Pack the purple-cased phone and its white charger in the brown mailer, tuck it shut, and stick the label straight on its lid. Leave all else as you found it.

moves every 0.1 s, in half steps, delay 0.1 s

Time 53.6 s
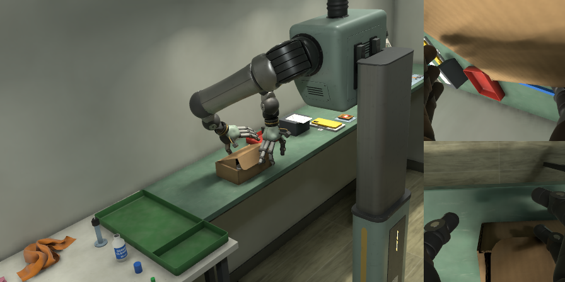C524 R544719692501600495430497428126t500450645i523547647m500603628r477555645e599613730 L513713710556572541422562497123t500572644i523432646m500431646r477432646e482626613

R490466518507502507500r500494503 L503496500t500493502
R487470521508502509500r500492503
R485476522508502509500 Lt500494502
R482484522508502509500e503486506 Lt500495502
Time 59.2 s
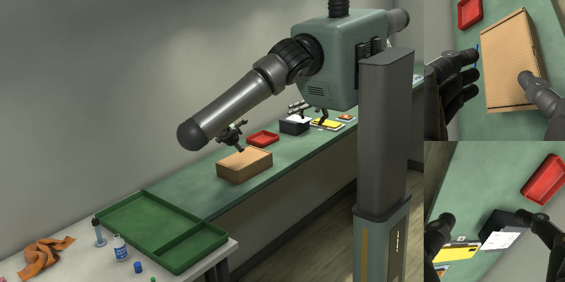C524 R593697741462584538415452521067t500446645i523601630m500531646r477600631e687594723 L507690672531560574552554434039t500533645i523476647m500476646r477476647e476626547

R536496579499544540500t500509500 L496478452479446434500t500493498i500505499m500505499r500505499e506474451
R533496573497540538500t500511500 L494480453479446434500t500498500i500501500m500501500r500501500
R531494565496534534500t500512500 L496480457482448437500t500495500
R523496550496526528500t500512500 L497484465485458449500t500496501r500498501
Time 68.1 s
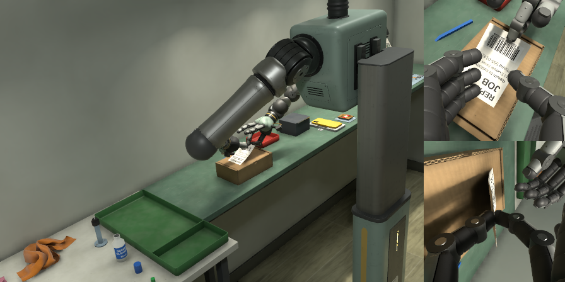C524 R520707703434549443463413467000t500494643i523584643m500505646r477578645e624617736 L506705684533556576594491466029t500524645i523478646m500478646r477477647e480639558

R508512503521500475500 L509528516e508516529
R506508503518500478500 L508526509501500501500e508514517
R504506502513500485500 L507524502
R504502502507500493500 L507522502
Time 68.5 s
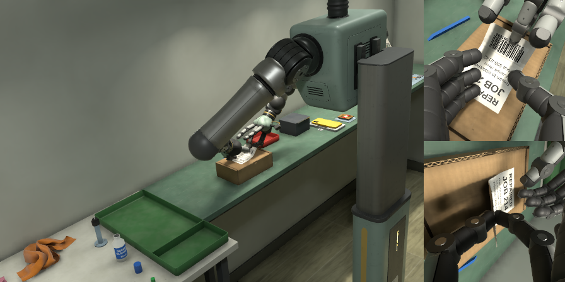C524 R521710704443566451450424457000t500494643i523584643m500505646r477578645e620611738 L508711687533556576593492465029t500524645i523478646m500478646r477477647e482642562

R504500499503500497500 L506518503
L504510502
hold
hold
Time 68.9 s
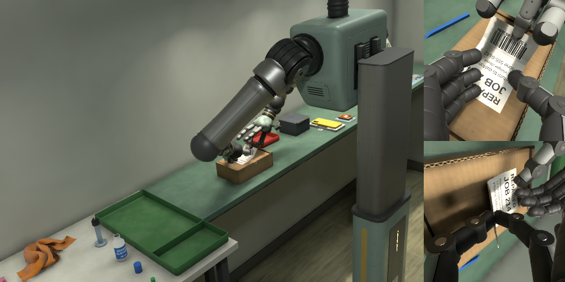C524 R521710704444567451449426456000t500494643i523584643m500505646r477578645e620610738 L508714688533556576593492465029t500524645i523478646m500478646r477478646e483643563

Rt500517491i500504498m500471482 L502492496
Rt500506497i500501499m500489495 L503482497
Rt500499500i500499500m500500501 L511482509
Ri500499501m500501500 L522492518
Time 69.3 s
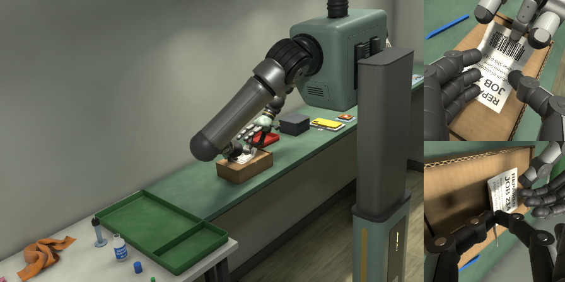C524 R521710704444567451449426456000t500493644i523585643m500505646r477578645e620610738 L509711688533556576593492465029t500524645i523478646m500478646r477477647e482642563

Rt500499500 L519504515
Rm500501499 L510514505
Rt500496500i500502499m500504499r500504498 L501518499
R500498497501500499500t500491500i500508495m500509499r500511494 L501516499
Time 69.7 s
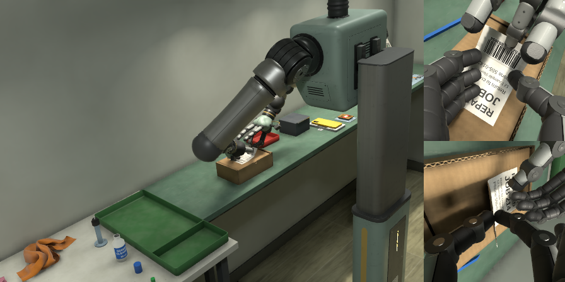C524 R521710704444567451449426456000t500491644i523585642m500508646r477579645e620610738 L511714690533556576593492465029t500524645i523478646m500478646r477478646e484644565

R501496499509500489500t500489501i500509494m500508500r500514492e477478502 L503512497
R501496501515502478500t500489501i500512491r500514492
R503496506519508468500t500491501m500502501r500513491 L503510494
R510498510518514464500i500505496r500511492 Lr500497502
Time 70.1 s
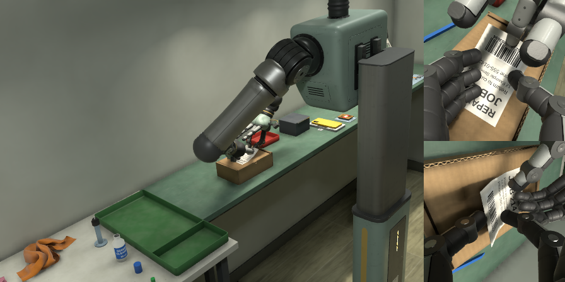C524 R521710704453579459438438451017t500480645i523595635m500515646r477595636e614604738 L511714691533556576593493465029t500524645i523478646m500478646r477479645e484645565

R521496522507526469500i500504497r500507494
R530494529489538477500t500501500i500504497 Lr500495502
R539492535471554486500t500505500r500502498e556510510 Lr500494502
R544492538459566494500i500504496r500503497e589522510 Lr500493502
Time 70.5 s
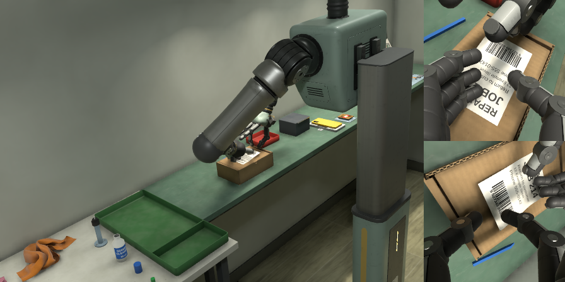C524 R527710710458584466417449476019t500479645i523599633m500515647r477600632e618602739 L511714691533555576593493465029t500524645i523478646m500478646r477480646e484645565

R547494538451570497500e600532504
R550498538446568498500t500503500i500504496e596536497 Lr500492503
R553510538446566498500i500504496r500504496 L500508494
R554524537446564498500t500501500i500504496 L499506496r500492503
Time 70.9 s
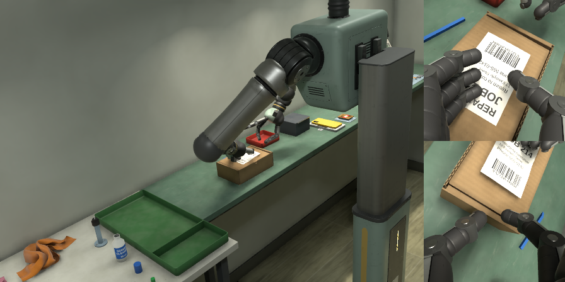C524 R538709719441571461420454540014t500483645i523598633m500515647r477600632e640609739 L512714691533556576593493465029t500524645i523478646m500478646r477479646e484645565

R538542522456548500500r500503497 L499506496
R518556508469532502500 L499506496499500499500r500492502
R495550489480520502500 Lr500492502
R482534478489512502500r500503498 L499506499r500492502
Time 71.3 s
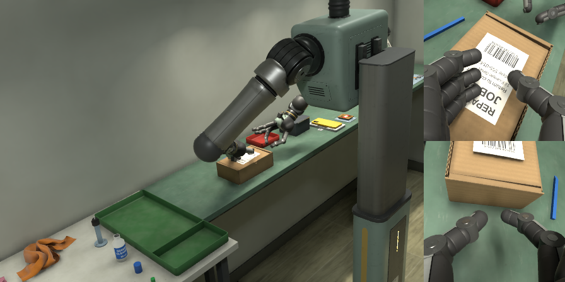C524 R542720722430560462435469570014t500483645i523598633m500515647r477600632e645620734 L512714690533556576593492465029t500524645i523478646m500478646r477478647e484645565

R474516472i500504496 L511506509r500491502
R474506475r500503497 L523506519
R483502485 L536506527
L539506529
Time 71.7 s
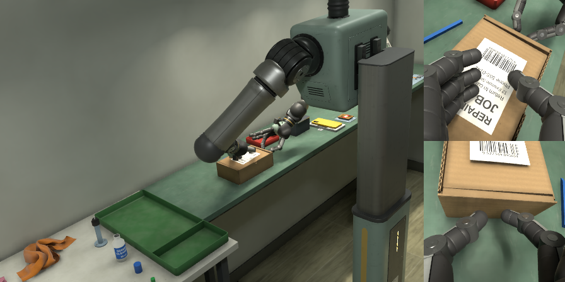C524 R537722717429559462437470572014t500484645i523598634m500515646r477602629e642624733 L515713694532556576594493466029t500524645i523478646m500478646r477472647e485647568

Ri500504496 L544508530e512514536
L548508534r500503501e514514541
Rm500504503 L553510536r500511501e518518543
Rm500508505 L555510536r500520500
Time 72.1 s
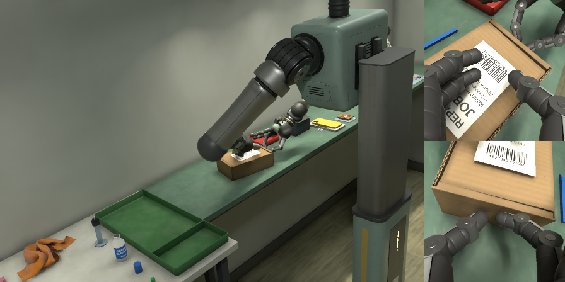C524 R539722719428560464438470572005t500483645i523597634m500507642r477603629e643624733 L520713701529557577595495468029t500524645i523478646m500478646r477450648e487648574

Rm500512506 L557510531r500532499
Ri500504497m500513506 L542514524r500531497
Rm500513505 L522510512r500523496
Rm500513505 Lr500515496
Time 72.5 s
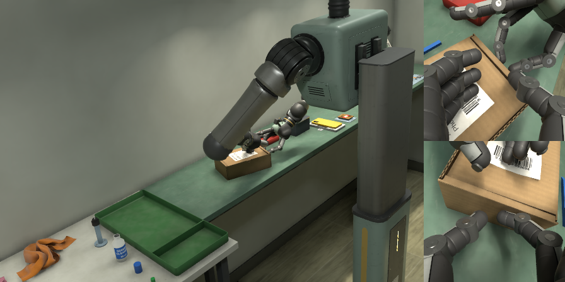C524 R538722718428559462437470572010t500483645i523598633m500512645r477603629e643624733 L529714707532556576594493466029t500524645i523478646m500478646r477481646e491652580

Ri500504496m500512504
Rm500509503 Lr500502499
Ri500504497 Lr500498500
Rm500503501 Lr500495501
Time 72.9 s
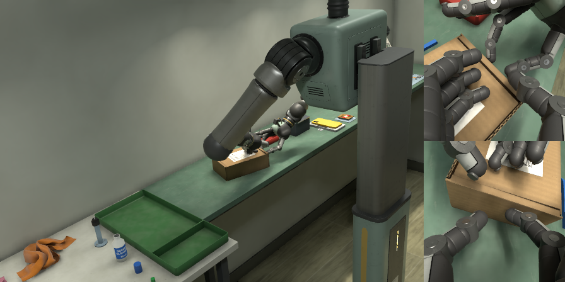C524 R537722718429559462437470572020t500483645i523599632m500521649r477603629e643624733 L529715706533556576593492465029t500524645i523478646m500478646r477488644e491652580

Rm500501500 Lr500493502
Ri500501499m500499499 Lr500492502
R501492499m500498498 L497496497r500491503
R504474499m500497498e507482507 L494488497500504500500r500490503
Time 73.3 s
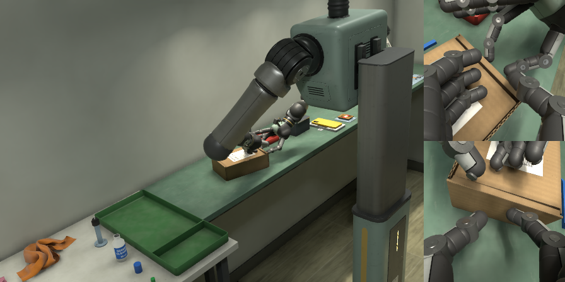C524 R537722718428559462437470572020t500483645i523603629m500521649r477603629e643624733 L529714706533556576593492465029t500524645i523478646m500478646r477485644e491652580

R504456502m500495498e514470512 L492482500500510500500r500490502
R500448503500502500500e515468510 L486482502500520500500r500495501
R490454504500506497500 L482490501500526500500r500499500
R467474503502510496500 L480496502500526500500
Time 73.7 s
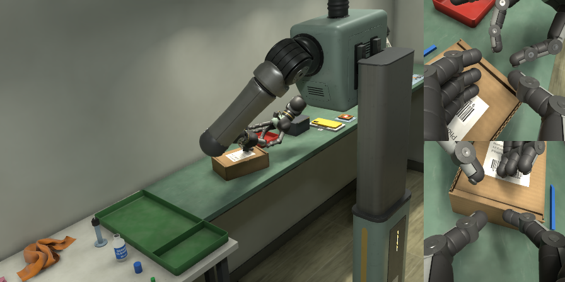C524 R537712719428559464439470573015t500483645i523602629m500516647r477603629e646617735 L526711707543556571588492453029t500524645i523478646m500478646r477475647e487647584

R455500501502514496500m500499500 L483502499500524500500r500502499
R458512502503512497500 L486504500500520500500
R469516499501508499500 L492506500500514500500r500501500
R484520498 L499510499
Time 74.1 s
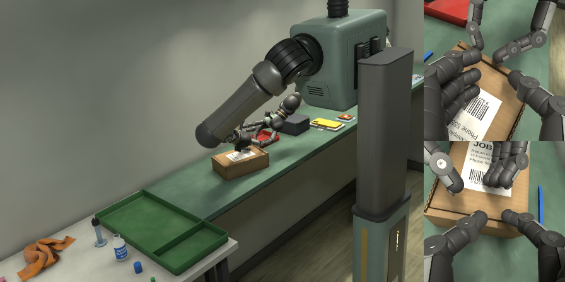C524 R528714720427561470444471578014t500483645i523602629m500515647r477603629e641620735 L523713707553556564580492441029t500524645i523478646m500478646r477477646e485643590

R497518497 L504510499500502500500
R502508496 L504506499
R501508499 L503504497
hold
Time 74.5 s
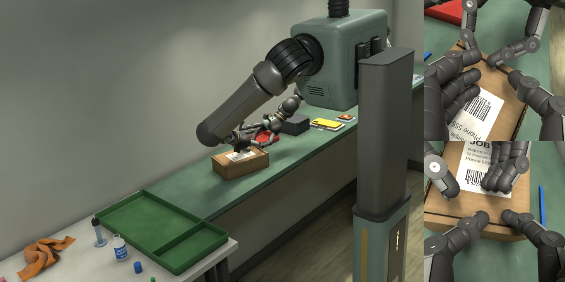C524 R527715719426561471445471578012t500485644i523602629m500515647r477603629e639622734 L524714707553556563580492440029t500524645i523478646m500478646r477477647e486644591

Rt500497502
L497504497
Rt500496502 L485506490
R500508500 L469506482
Rt500496502 L458506476
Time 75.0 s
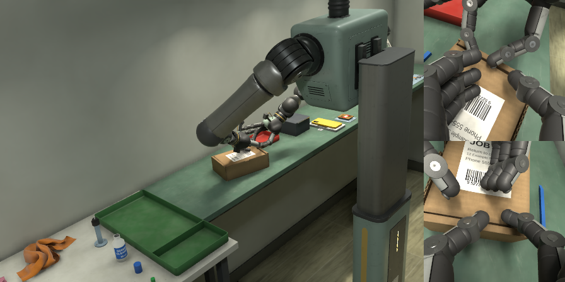C524 R527715720426561470445471578012t500485644i523602629m500515647r477603629e639622734 L522714706554556563579492440029t500524645i523478646m500478646r477479646e485643591

R501510499t500495502 L454506475
L453506476r500497501
L453506476r500496501e483484491
L453506476r500495501
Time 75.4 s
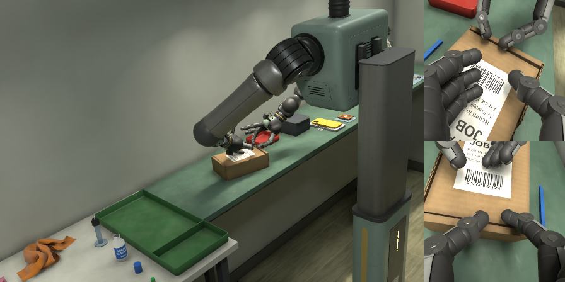C524 R527715720426561470445471578013t500485644i523602629m500515647r477603629e639622734 L513714702554556563579492440029t500524645i523478646m500478646r477480646e482640588

Rt500494502 L454506477r500494501
L457506477
L465506481r500492502
Rt500493502 L478506488
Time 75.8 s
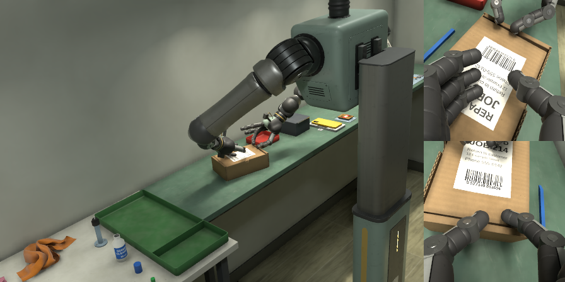C524 R527715720426561470445471578013t500485644i523602629m500515647r477603629e639622734 L504714698554556563579492440029t500524645i523478646m500478646r477480645e480638586

Lr500492502
R501510499 L496506496r500491502
hold
R504504499t500490503m500502500 L496498496t500503500i500497500m500497500r500488502
R513484502t500486502m500506500 L493478496t500506500i500494500m500494500r500483502
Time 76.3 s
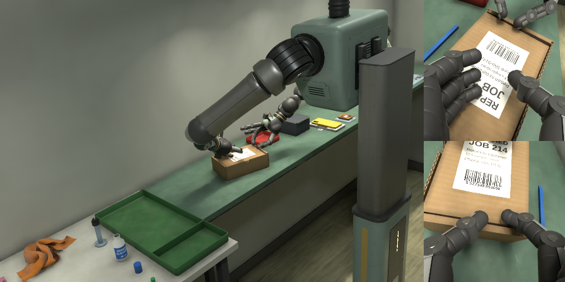C524 R527715720426561471445471578014t500484644i523602629m500515647r477603629e639622734 L503714697554556563579492440029t500524645i523478646m500477646r477479646e479638585

R524460505501502499500t500481502m500509500 L492454491t500509500i500490500m500490500r500480501
R539438504501504499500t500481500m500511500e546454511 L492432477t500511500i500489500m500489500r500489500
R558432495502506496500t500490499m500512500 L487428457t500512500i500488500m500488500r500495499
R577442483502514490500t500494499m500513500 L479438434t500513500i500488500m500488500r500496499
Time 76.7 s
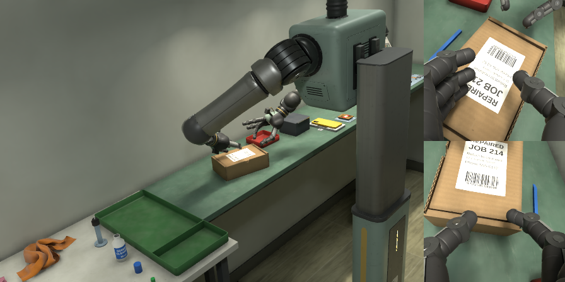C524 R533706721427562473446471579040t500466646i523602629m500524647r477603629e650613736 L500703694553556563580491440048t500533645i523468646m500468646r477460647e475633577

R589454474502518487500t500495499m500513500 L471448417t500513500i500488500m500488500r500494499
R593460470502520484500t500492499m500512500 L470454410m500492500r500495500e483458420
R594462469502520484500t500490499m500512500 L469456411
R594462469500520486500 L467456413i500498500
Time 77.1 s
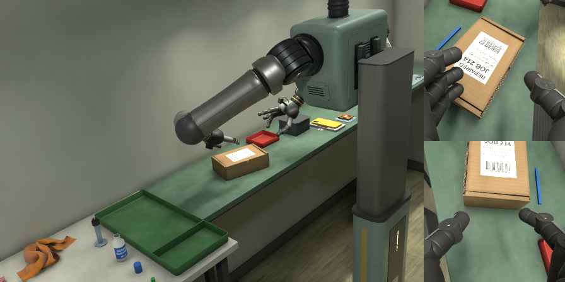C524 R553696716430570484455475586061t500460645i523602629m500539647r477603629e670604732 L494692676553556563580492441072t500545645i523456646m500456647r477455647e472624558

R587466473502518487500 L473460419
R569472479502514490500t500497500 L481468436
R549482485500510492500 L487480457
R523492492 L492490480
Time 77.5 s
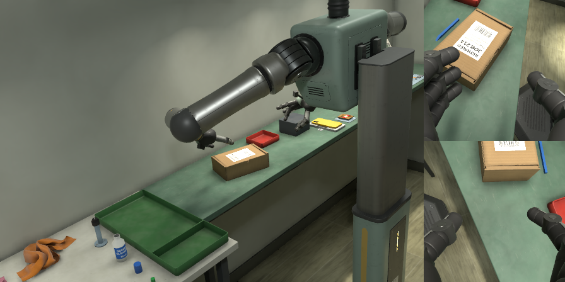C524 R570690711435576494464477591074t500454645i523602629m500545647r477603629e683597725 L489684661553556563580492440075t500547645i523455646m500455647r477455647e472617545

hold
hold
hold
hold
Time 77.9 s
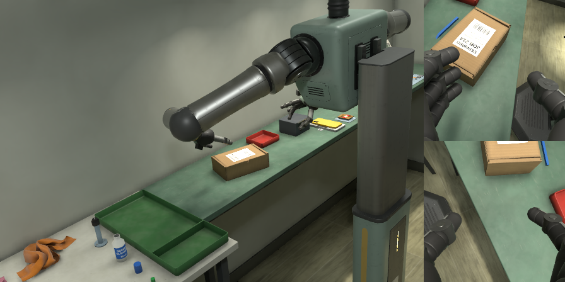C524 R571689711436577494465478591074t500453645i523602629m500545647r477603629e684597725 L488684660553556563580491440075t500547645i523455646m500455647r477455647e472617545

hold
R504498496 L504498496
R504498496 L504498496
hold
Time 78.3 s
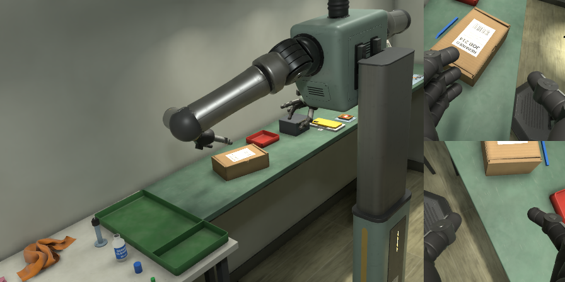C524 R572689710436577494465478591074t500453645i523602629m500545647r477603629e684597725 L489684659553556563580491440075t500547645i523455646m500455647r477455647e472616545

hold
hold
hold
hold
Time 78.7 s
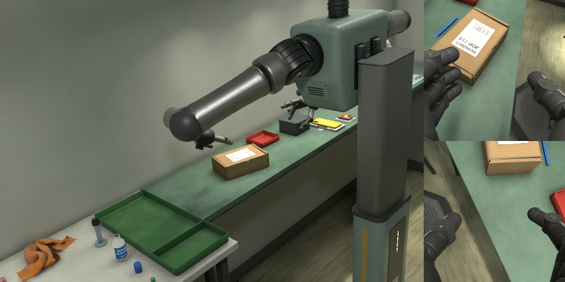C524 R572689710436577494465478591074t500453645i523602629m500545647r477603629e684597725 L489684659553556563580491440075t500547645i523455646m500455647r477455647e472616545

hold
hold
hold
hold
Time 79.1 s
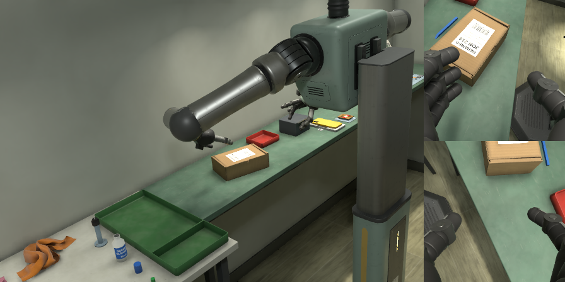C524 R572689710436577494465478591074t500453645i523602629m500545647r477603629e684597725 L489684659553556563580491440075t500547645i523455646m500455647r477455647e472616545

done
